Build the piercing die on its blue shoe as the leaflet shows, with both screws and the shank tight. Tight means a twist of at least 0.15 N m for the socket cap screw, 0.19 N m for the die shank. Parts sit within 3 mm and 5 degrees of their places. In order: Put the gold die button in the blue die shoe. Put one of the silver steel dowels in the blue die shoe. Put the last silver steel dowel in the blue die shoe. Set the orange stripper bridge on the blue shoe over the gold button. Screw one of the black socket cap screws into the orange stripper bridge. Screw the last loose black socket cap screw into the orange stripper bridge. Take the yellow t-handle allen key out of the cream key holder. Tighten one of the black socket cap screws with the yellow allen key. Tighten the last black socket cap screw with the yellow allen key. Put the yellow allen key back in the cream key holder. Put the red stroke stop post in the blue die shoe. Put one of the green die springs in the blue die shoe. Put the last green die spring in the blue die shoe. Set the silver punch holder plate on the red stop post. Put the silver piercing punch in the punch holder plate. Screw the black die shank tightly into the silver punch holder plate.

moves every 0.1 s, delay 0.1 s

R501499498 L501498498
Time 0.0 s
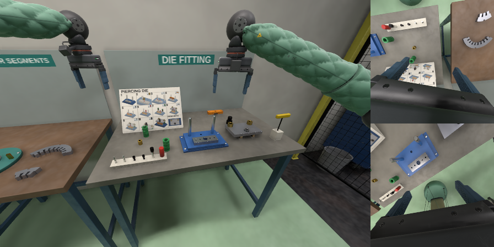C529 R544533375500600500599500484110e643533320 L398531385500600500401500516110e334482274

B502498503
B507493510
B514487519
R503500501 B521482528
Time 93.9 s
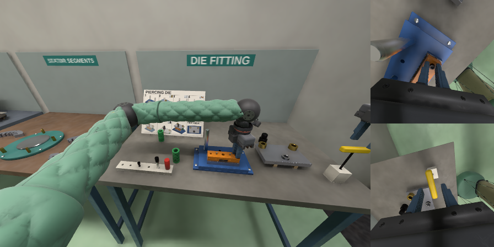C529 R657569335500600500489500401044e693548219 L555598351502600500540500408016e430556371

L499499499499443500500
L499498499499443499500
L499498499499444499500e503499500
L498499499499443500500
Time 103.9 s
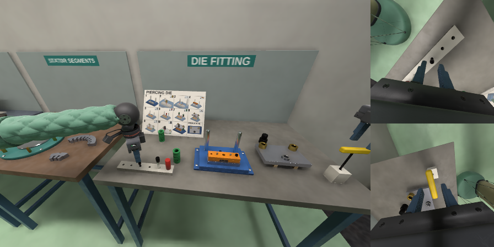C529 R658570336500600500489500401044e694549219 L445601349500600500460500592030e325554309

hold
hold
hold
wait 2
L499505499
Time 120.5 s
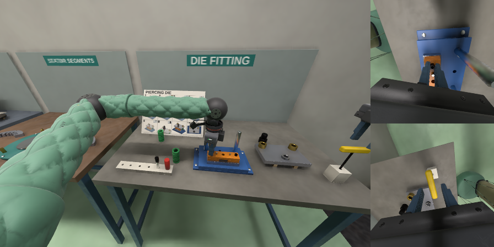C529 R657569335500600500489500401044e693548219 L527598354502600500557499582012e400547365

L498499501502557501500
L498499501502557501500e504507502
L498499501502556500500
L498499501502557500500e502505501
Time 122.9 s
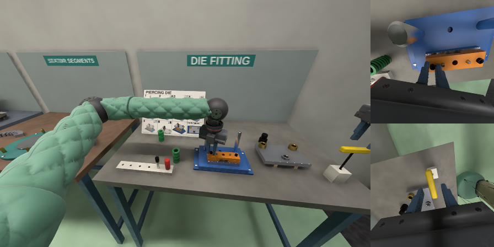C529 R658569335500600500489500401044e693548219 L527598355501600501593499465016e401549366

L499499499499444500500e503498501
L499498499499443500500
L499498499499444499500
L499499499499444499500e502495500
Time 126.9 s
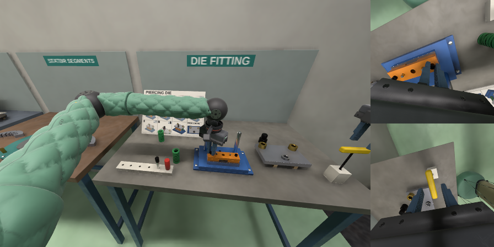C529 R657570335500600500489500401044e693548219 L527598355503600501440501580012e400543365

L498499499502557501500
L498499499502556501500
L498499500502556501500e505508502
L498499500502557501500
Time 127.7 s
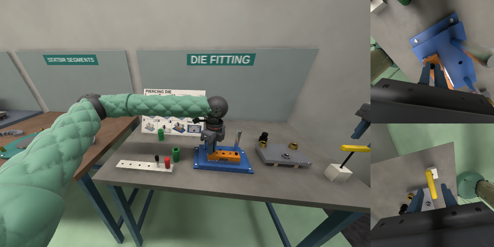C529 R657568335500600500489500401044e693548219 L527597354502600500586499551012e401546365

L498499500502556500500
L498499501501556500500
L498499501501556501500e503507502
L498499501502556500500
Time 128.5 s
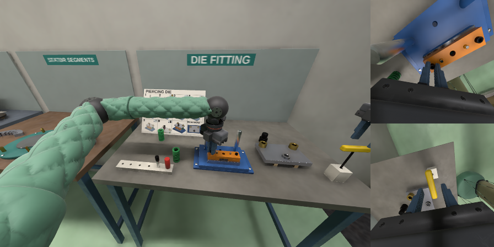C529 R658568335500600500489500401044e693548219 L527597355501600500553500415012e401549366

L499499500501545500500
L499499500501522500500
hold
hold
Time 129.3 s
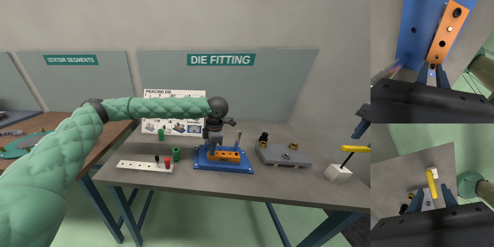C529 R658568335500600500489500401044e693548219 L527597355501600501504501400016e402550366

L499498499500496499500
L499498499500476499500
L499499499499456500500
L499499499499446500500e504497501
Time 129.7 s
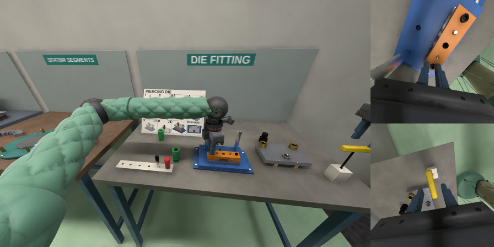C529 R657568335500600500489500401044e693548219 L527597355501600501527501404016e401550366

L499499499499443499500
L499498499499444499500e502495500
L499498499499443499500
L499498499499444500500
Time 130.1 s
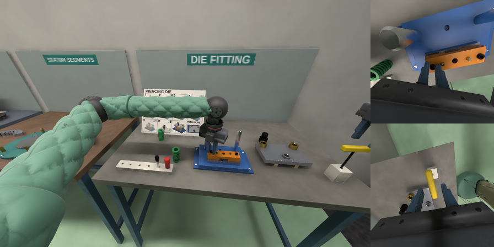C529 R657568335500600500489500401044e693548219 L527596355502600500589499455016e401548365

L499499499499444500500
L499499499499443499500e503495500
L499499499499443499500
L499498499499443500500
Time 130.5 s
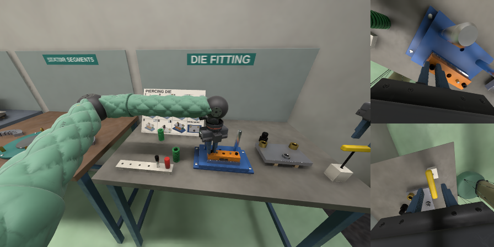C529 R657567335500600500489500401044e693548219 L527596355502600500593498536016e401546365

L499498499499444500500e504496501
L499498499499443499500
L499499499499443499500
L499499499499444500500e503496501
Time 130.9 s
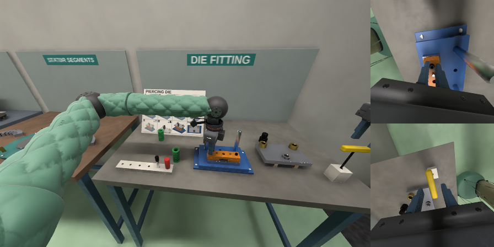C529 R657568335500600500489500401044e693548219 L527597355502600500536499593016e401543365

L499498500499444500500
L499498499499443499500e503494500
L499499499499443499500
L499498499499443499500e504494500
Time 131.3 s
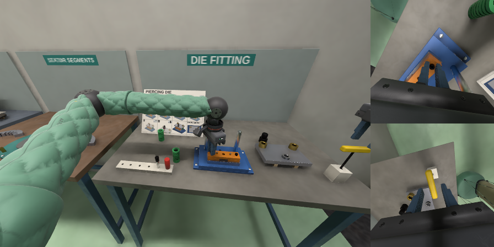C529 R658568335500600500489500401044e693548219 L527597354502600501456500590016e401541365

L499498499499443500500
L499498499499444500500
L499499500499443499500e503495500
L498499500499444499500
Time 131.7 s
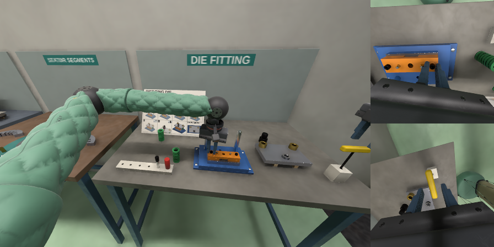C529 R658568335500600500489500401044e693548219 L528597355502600501404501527016e401538364

L498498499499445499500e504491499
L499498499499445499500
L499498499499444500500
L499499499499442500500
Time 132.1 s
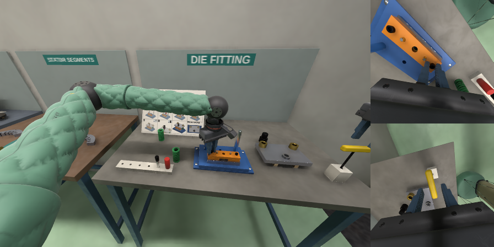C529 R658568335500600500489500401044e693548219 L527596355501600501421502439016e401533364

L499498499500447499500e504493500
L499498499500466499500
hold
hold
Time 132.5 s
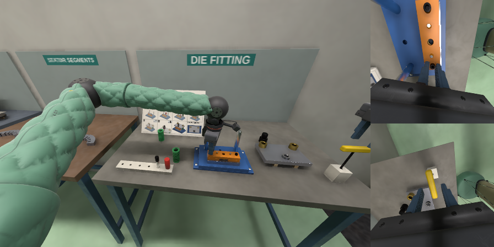C529 R657568335500600500489500401044e693548219 L527597355501600501461502408016e401530363

L499499499500500500484
hold
hold
hold
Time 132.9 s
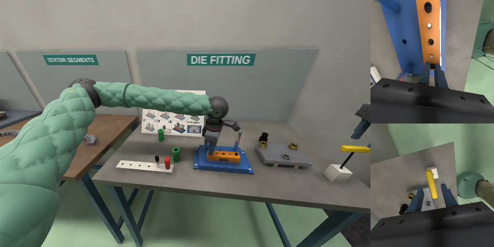C529 R658568335500600500489500401044e693548219 L527597354501600501461501408012e401530363

L499499500500504500500
L499499500501523500500
L499499500501544500500e503508502
L499499500501555500500
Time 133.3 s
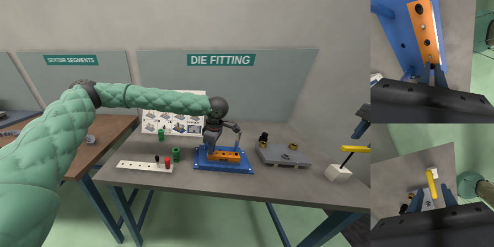C529 R658568335500600500489500401044e693548219 L527597355501600501441502419012e401531363

L499499500501557500500
L499499500502557500500e503512503
L499499500502557500500
L499499500502556501500
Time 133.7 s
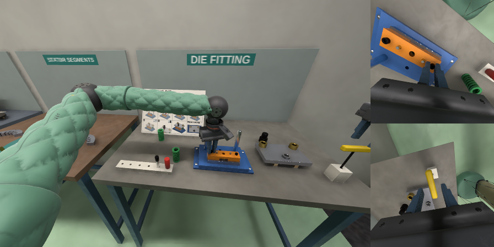C529 R657568335500600500489500401044e693548219 L527596355502600501401502488012e401535364

L499499500501557501500e504510503
L499499500501557500500
L498499500502556500500e503510502
L498499500502557500500
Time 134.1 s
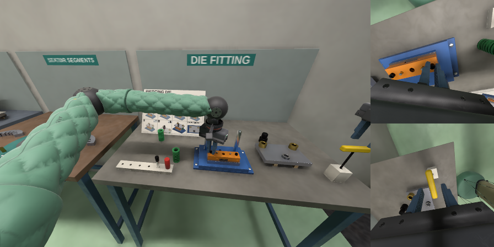C529 R657568335500600500489500401044e693548219 L528597355503600501432501573012e400540365

L498499500502557501500e504508502
L498499500502556501500
L498499500502557501500e505507502
L498499500502556501500
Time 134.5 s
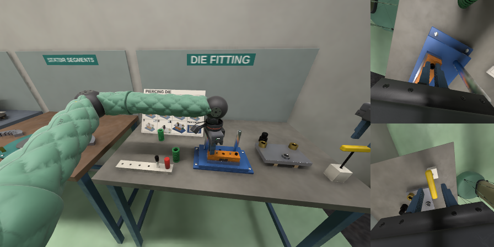C529 R657568335500600500489500401044e693548219 L527597355502600500498500600012e400542365

L498499500502556501500
L498499500502556501500e505506502
L498499500502557500500
L498499500501557500500
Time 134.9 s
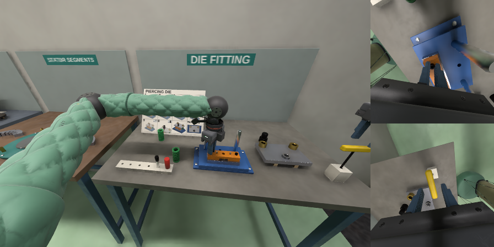C529 R657568335500600500489500401044e693548219 L527597354502600500579498561012e401545365

L498499500501557501500e505507502
L498499500502557501500
L498499500502556500500e504505501
L498499500502557500500
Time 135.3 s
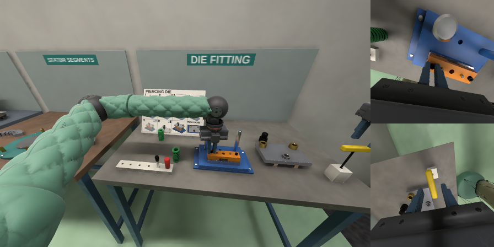C529 R657568335500600500489500401044e693548219 L527596354502600500600499492012e401547366

L498499500502556501500
L498499500502557501500e505506502
L499499500501557501500
L499499500501557500500e504504501
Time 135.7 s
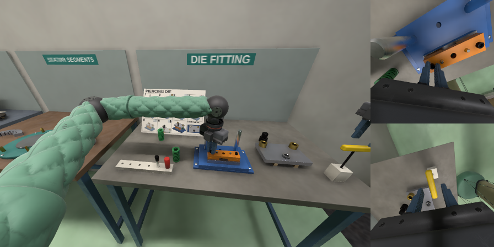C529 R657568335500600500489500401044e693548219 L527597354501600500552500415012e401550366

L499499500501552500500
L498499500501533500500
L498499500501513500500
hold
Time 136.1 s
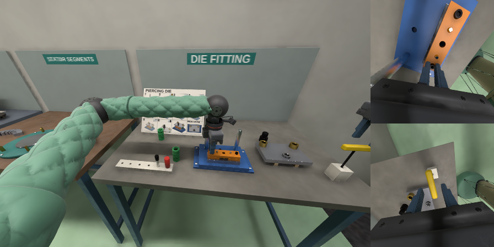C529 R657567335500600500489500401044e693548220 L527596354502600500505500400012e401550366

hold
L499499500501500500515
L499499500501500500504
hold
hold
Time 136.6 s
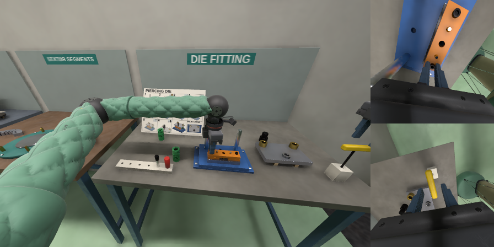C529 R657567335500600500489500401044e693548220 L527596355502600500504500400016e401550366

L499499499500495500500
L499498499500476500500
L499498499500456500500
L499498499499446499500e503495500
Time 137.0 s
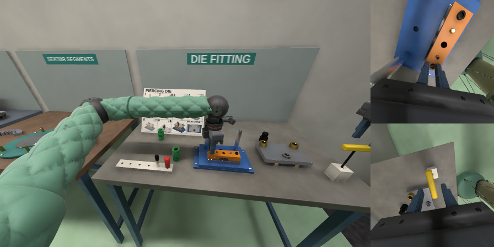C529 R658567335500600500489500401044e693548219 L527596355501600501527501404016e402549366

L499499499499444499500
L498498499499443499500
L499499498499444500500
L499499499499443500500e503496501
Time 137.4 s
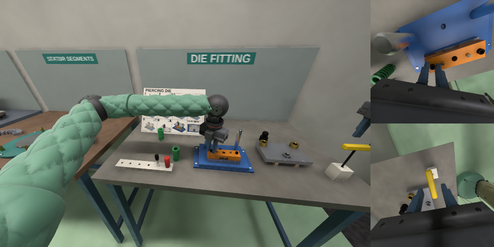C529 R658566335500600500489500401044e693548220 L527595355502600500589499455016e401546365

L499499499499443499500
L499498499499444499500e502494500
L499499499499444500500
L499497500499443500500
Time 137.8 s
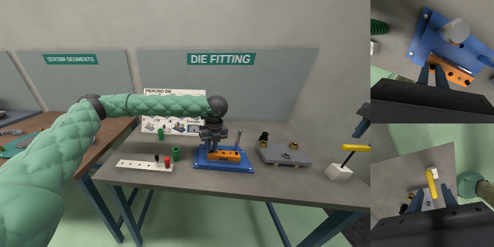C529 R658567335500600500489500401044e693548219 L527596355502600500594498535016e401544365

L499499499499443499500e503496500
L499499499499444499500
L499498499499444500500
L499498499499444500500e504493500
